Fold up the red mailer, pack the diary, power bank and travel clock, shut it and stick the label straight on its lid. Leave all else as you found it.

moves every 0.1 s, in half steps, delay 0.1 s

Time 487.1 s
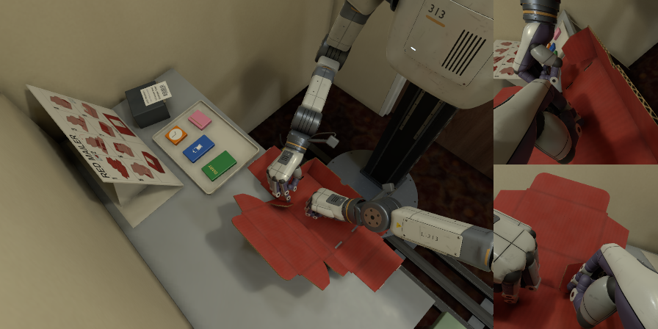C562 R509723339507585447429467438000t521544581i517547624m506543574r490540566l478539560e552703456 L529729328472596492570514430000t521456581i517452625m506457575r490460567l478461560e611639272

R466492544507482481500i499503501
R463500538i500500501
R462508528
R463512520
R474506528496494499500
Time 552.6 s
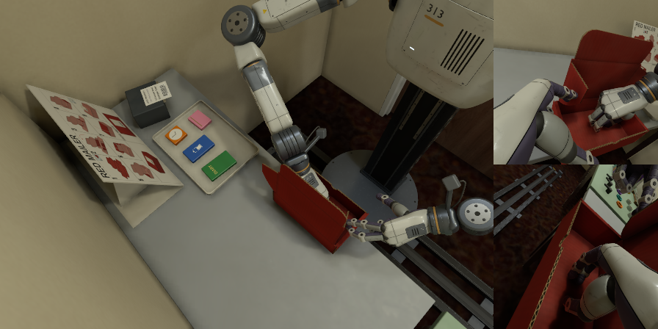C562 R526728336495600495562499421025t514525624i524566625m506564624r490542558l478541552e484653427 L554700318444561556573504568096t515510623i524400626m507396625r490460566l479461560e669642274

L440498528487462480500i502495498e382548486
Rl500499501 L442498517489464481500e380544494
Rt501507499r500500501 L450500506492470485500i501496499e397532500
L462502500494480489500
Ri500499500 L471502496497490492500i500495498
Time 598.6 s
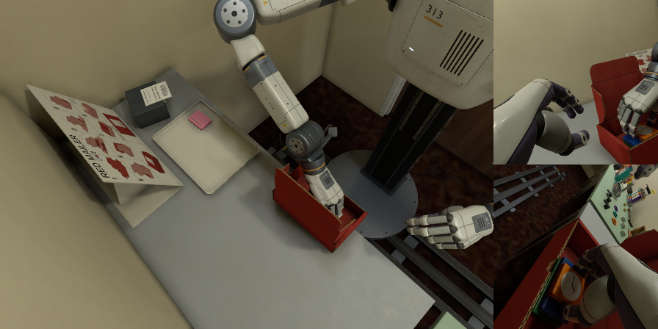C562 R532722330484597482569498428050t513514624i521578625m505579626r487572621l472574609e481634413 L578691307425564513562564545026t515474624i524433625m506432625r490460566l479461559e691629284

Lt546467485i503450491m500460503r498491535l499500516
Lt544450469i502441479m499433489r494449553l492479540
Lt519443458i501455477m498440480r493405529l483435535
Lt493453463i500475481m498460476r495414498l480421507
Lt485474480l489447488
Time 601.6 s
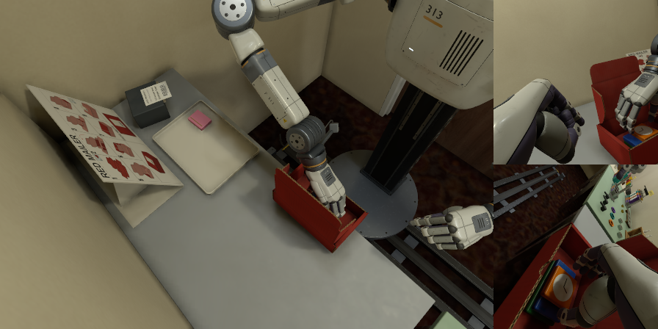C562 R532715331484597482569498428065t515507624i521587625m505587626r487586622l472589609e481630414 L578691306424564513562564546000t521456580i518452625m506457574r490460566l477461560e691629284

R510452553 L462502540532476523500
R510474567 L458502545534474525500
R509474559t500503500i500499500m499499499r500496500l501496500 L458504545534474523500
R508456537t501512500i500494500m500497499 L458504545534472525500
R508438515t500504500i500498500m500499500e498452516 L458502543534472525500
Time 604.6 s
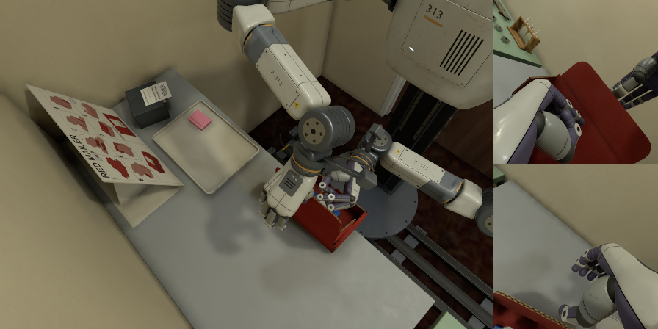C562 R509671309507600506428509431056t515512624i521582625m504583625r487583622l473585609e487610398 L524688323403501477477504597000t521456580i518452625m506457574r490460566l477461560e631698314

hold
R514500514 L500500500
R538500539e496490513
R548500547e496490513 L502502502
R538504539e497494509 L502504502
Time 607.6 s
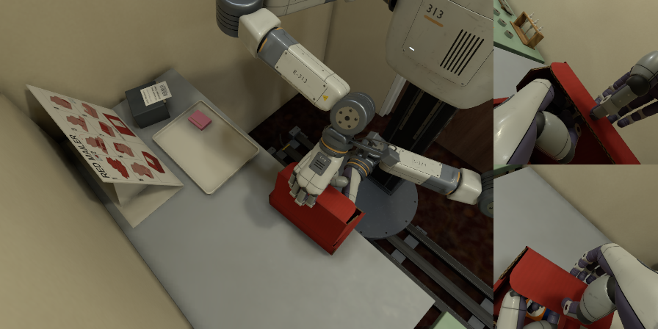C562 R525685324506600506430508429033t515523623i521571625m504572624r487574622l473576609e485615401 L524696323403500477477503597000t521456580i517449625m506457574r490460566l477461560e639703327

R498524498t501510498i500491499m500495500r500492500l500492500 L495516495i499496502e518512564
R496518499t501509498r501498499 L495512495e508506539
Rt501507499i500496500m500498500l500499500 L509506507504498497500i499496501
R496514499t500503500i500500501m500501500r500503500l500503500 L528504526509498495500i499497501
R495514497504500497500t500499501i500504501m500503501r500504501l500506500 L545504542511500492500i500501500
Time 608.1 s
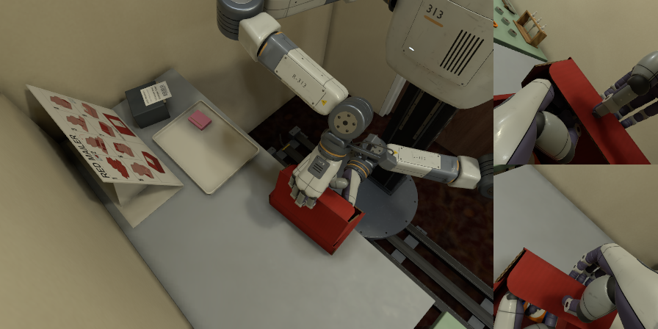C562 R524687324506600506430509429027t516525624i521565625m504567624r488567621l473566609e485617400 L525699324403502477477502597000t521456580i517448625m506457574r490460566l477461560e644706341

R495514497503500495500t499498501i500502501m500502501r500502501l500504500 L550502549511500492500i501504499
R495514495505500495500t499500501i500502500 L551502545504508489500
R493514495507500495500t500500501i500499500m500499500r500499500l500499500 L552502536493524483500
R493514493507500495500t500505499i500497499r500493500l500494500 L557504517482536478500
R493514495t500509498i500495499m500498499 L562502496478542477500e592454399
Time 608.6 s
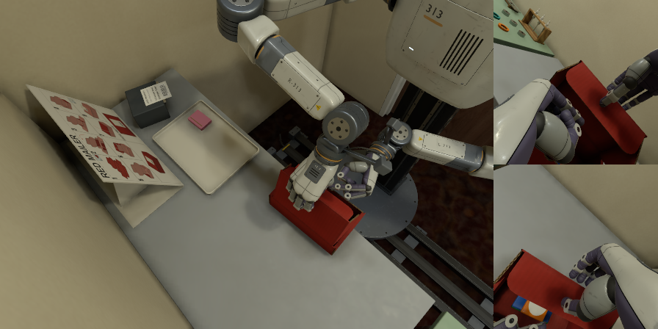C562 R524689324511599510431515429031t515522625i521568626m504569625r488569622l472570610e485618400 L539700336402514488488503599000t521456580i517452625m506457574r490460566l477461560e658704345

R495510497t500504500i500501500m500499500r500501500l500501500 L561498474474544476500e586436375
Rr500503499 L552496458472544478500e575420367
R496508499t500503499i500499500r500498499l500498500 L547496448471546480500e564402365
Rt500506498i500496499m500499499r500499500 L546496444469546481500e555384372
L541496441469546483500
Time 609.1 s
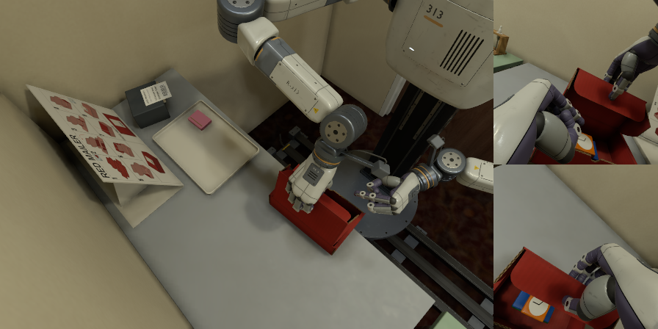C562 R523690323511599511431516430027t515525624i521566625m504568625r488565621l472567610e485618400 L555700328409536521531526591000t521456580i517452625m506457574r490460566l477461560e680686313

Rr500499500 L539496439469548485500
L529496451474538488500
L514498472485522492500
L504500485493514497500
L502500486494510499500
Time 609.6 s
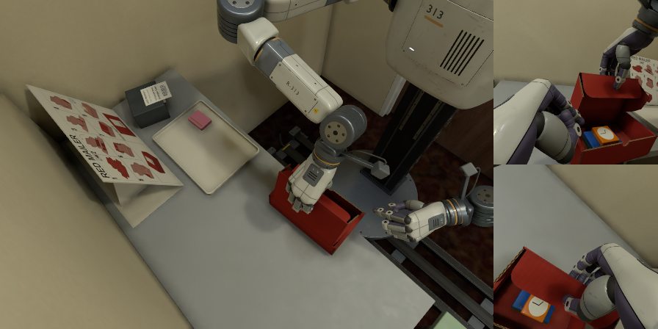C562 R523690323511599511431516430025t515526623i521566625m504567624r488565622l472565610e485618400 L563700317423551538561538570000t521456580i517452625m506457574r490460566l477461560e688659293

L504500485493510497500
L502500488493510497500
L500498488494510499500e509500507
L500498488496510499500e515512520
L491496497496512499500e518548550
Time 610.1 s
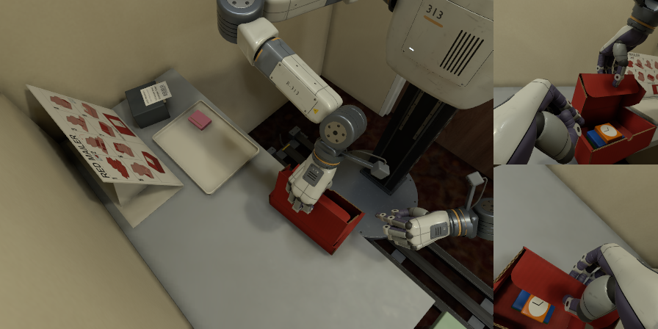C562 R523690323511599511431516430025t515526623i521566625m504567624r488565622l472565610e485619400 L564700314429555543568541560000t521456580i517452625m506457574r490460566l477461560e689656292

L491494497494512501500e524584591
L508502472489514496500e525588607
Rr500498499 L515506443480528489500e497560559
Rt500504500 L507502428476544490500
L499496425481544495500
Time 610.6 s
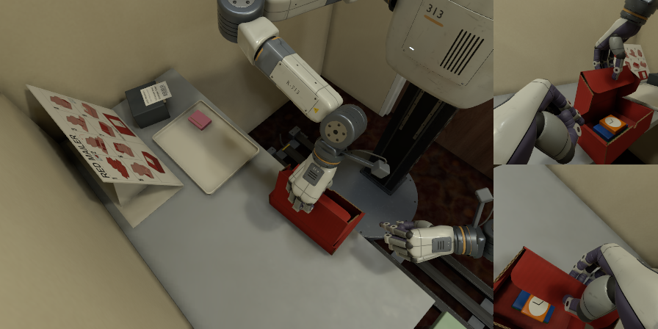C562 R523690323511599511431516429026t515526623i521566625m504567624r488565621l472565610e485619400 L565700306441564549580543541000t521456580i517452625m506457574r490460566l477461560e693672310

Rr500499500 L498496436488534498500
L501496467494518499500
L501498492
hold
hold
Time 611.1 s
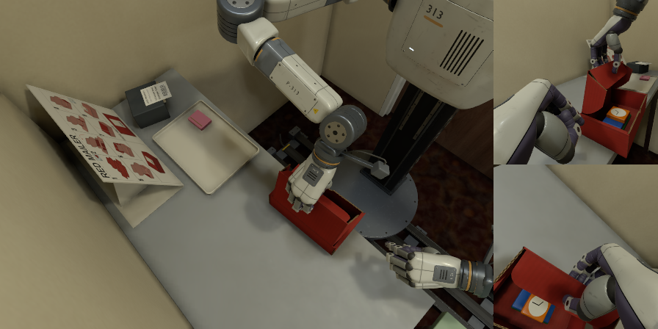C562 R523690323511599511431516430025t515527624i521565625m504567624r487565621l472565610e485618400 L566700296453569555587544520000t521456580i517452625m506457574r490460566l477461560e684675303

hold
R508510511489498510500
R518516524479494521500i500498500e498504502
R525520529475496524500t500503499e501512496
R522522527475498524500m500500501e506522487
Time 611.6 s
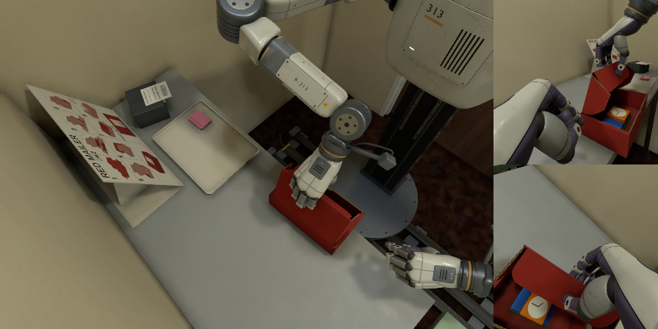C562 R525691326501600501432502427025t516527624i521566625m504567624r487565621l472565610e485619400 L566700296453569555587544520000t521456580i517452625m506457574r490460566l477461560e684675303

R522526525475500524500t499501500i499498500e509532480 Le502500498
R520528523475500524500t499502500e512536476
R520530523473500524500e514544474
R518534522473500524500t499501500i500499500m500501500e523548466
R515536520473500524500e525556468
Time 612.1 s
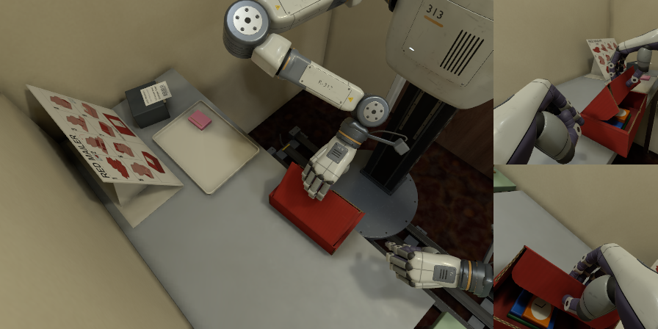C562 R530696331482596480435473429026t516526624i521566625m504567625r487565621l472565610e487626395 L566700296453569555587544520000t521456580i517452625m506457574r490460566l477461560e685675303

R513536518474500526500t499500500i501500500e525570476
R513538516474502526500e526584484
R510538515473502524500t499500500e527586494
R512538510475500524500t499502500e526592510
R509538509477500522500t500504499i499498499r501500500e522614549
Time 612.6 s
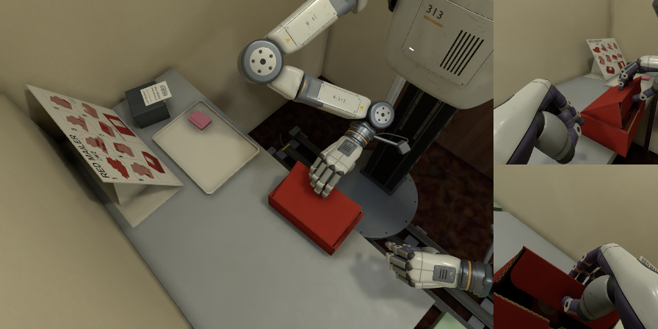C562 R534704335460580456445440441029t515524624i521567626m504568625r487565622l472565610e494645390 L565700296453569555587544520000t521456580i517452625m506457574r490460566l477461560e684675303

R503526508484500515500t500506499m500499500e512588553
Rr500499500e505538530
Rt500507499i500495499m500498499
R500504498500500502500
Rr500498499
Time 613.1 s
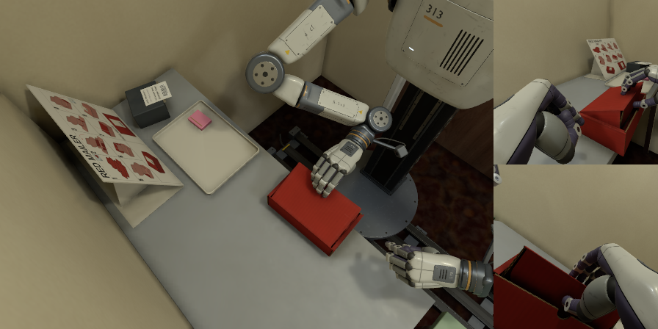C562 R535708336453572449451431447028t515525624i521568625m504568625r488566622l472565610e497661398 L565700296453569555587544520000t521456580i517452625m506457574r490460566l477461560e685675303

hold
R498502500502500498500t500505499i500497499m500499500
R500502502509500491500t500502500i500499500r500499500e493506519
R501502506518500483500t500499500i500501500m500501500r500501500l500501500e487510536
R501500508521502481500t500497500i500503500m500503500r500504500l500504500e489516544
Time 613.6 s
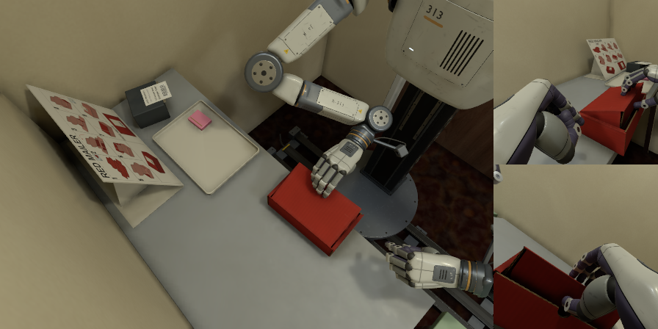C562 R535708336456576453448435444031t515523625i521568625m504569625r488566622l472565610e496661399 L565700296453569555587544520000t521456580i517452625m506457574r490460566l477461560e685675303

R501500508523502480500t500496500i500504500m500505500r500505500l500506500e490514542
R501498506523500480500t500491500i500510500m500510500r500510500l500515500
R501498506521500479500t500493500i500510500m500510500r500510500
R498494502521500479500i500508499m500507499l500509499
R498494500521500481500i500501500m500500499
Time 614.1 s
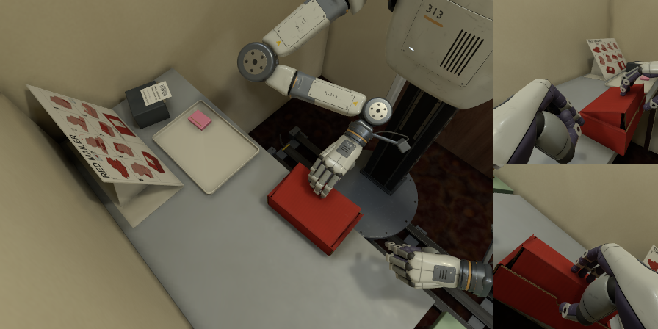C562 R537708339472591470437459434052t515514625i521581626m504581625r488579622l472580610e493663408 L565700296453569555587544520000t521456580i517452625m506457574r490460566l477461560e684675303

R500504502512500488500i500498500m500498500
R505520505i500497500m500497501
R507528507i500497500m500496501
R505528507t500501500i500497500e506510499
R505526505i500499500m500495500
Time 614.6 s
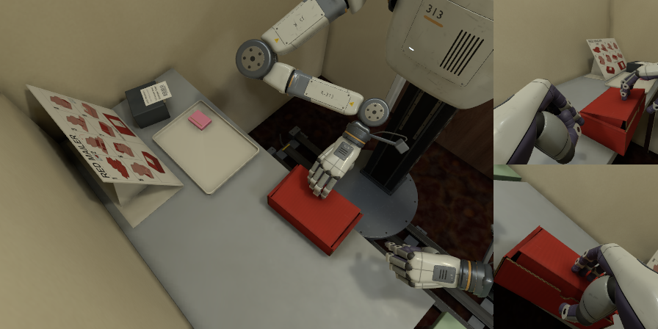C562 R537711340479595477435469431053t515514625i521580625m504582626r487580622l472582609e492663410 L565700296453569555587544520000t521456580i517452625m506457574r490460566l477461560e684675303

R502522502m499495499
R502514500m500495499
R500508500502500500500m500495499
hold
R500502500
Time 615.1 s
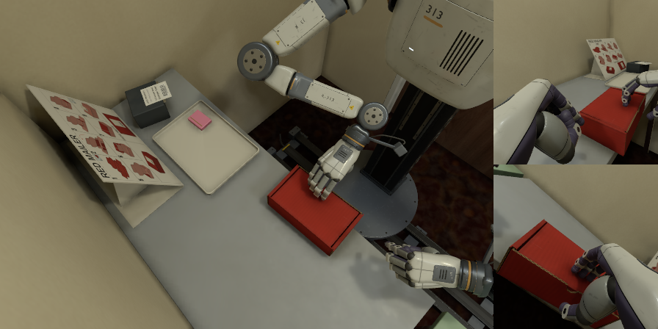C562 R538715340479595478435469431050t515514625i521579625m504579625r487580622l472582609e493664410 L565700296453569555587544520000t521456580i517452625m506457574r490460566l477461560e685675303

hold
hold
R500498500
R500496500m500498500
R500490500
